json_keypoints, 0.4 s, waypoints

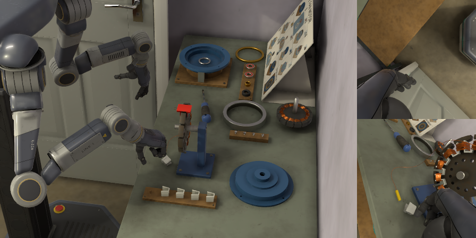R 399 -95 853, 2 2 -100, 77 64 2, 26, tips 15 18 125, 15 75 125, 6 44 74, -10 40 66, -21 39 60. L 188 423 743, -71 19 -68, -69 1 73, 96, tips 15 12 123, 21 -106 124, 4 -106 125, -12 -107 122, -28 -104 102. Base. Camera 719 -1451 2082, -14 78 -61, 99 17 0
{"right": {"points": [396.9, -96.8, 972.8, 381.1, -109.4, 852.3, 416.5, -79.9, 853.4], "thumb": [15.1, 18.3, 124.5], "index": [15.3, 75.0, 125.2], "middle": [5.9, 43.8, 74.3], "ring": [-9.7, 40.0, 65.9], "little": [-21.2, 39.0, 59.6]}, "left": {"points": [273.8, 400.1, 823.8, 148.5, 423.0, 784.6, 228.3, 422.2, 700.5], "thumb": [15.1, 12.0, 123.1], "index": [21.1, -105.7, 124.2], "middle": [4.0, -106.2, 125.3], "ring": [-12.5, -106.9, 121.5], "little": [-28.1, -104.4, 102.2]}, "base": [0.0, 0.0, 0.000]}

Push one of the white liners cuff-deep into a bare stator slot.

{"right": {"points": [414.7, -118.6, 968.2, 383.0, -93.7, 852.9, 427.8, -83.8, 851.9], "thumb": [15.4, 18.9, 124.4], "index": [15.5, 74.7, 125.2], "middle": [5.8, 43.8, 74.0], "ring": [-9.8, 39.8, 65.6], "little": [-21.4, 39.1, 59.1]}, "left": {"points": [272.5, 399.9, 825.0, 147.8, 423.4, 784.3, 228.6, 421.4, 701.1]}, "base": [-0.2, -0.3, 0.000]}
